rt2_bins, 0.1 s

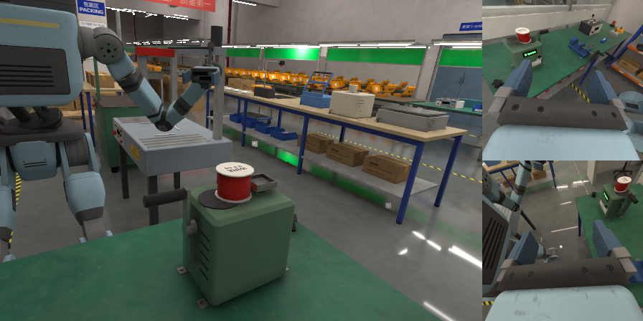R 425 -115 502, 5 96 -27, 100 -6 0, 94. L 370 526 408, 72 -68 -13, -69 -72 -3, 94. Camera 1312 87 473, -78 53 -33, 54 84 6

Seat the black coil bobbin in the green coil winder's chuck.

0 128 128 120 128 128 128 0 128 128 121 128 128 128 0
